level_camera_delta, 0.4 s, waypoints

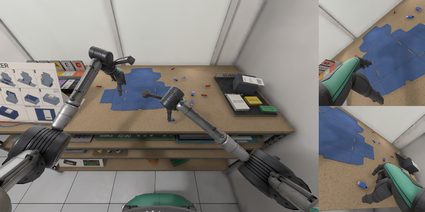R 62 446 371, 1 100 0, 34 0 94, 46, tips 15 3 126, 16 86 121, 6 44 74, -10 40 67, -21 39 60. L -202 390 498, 1 99 -14, 8 -14 -99, 96, tips 15 12 123, 21 -106 124, 4 -106 125, -13 -107 122, -28 -104 102. Base. Head 0 42. Camera 1335, 0 73 68, 100 0 0

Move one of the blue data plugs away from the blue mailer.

R500527500500500500482t500512483i501483487m500500500r500500500l500500500 L500500500 B500500500
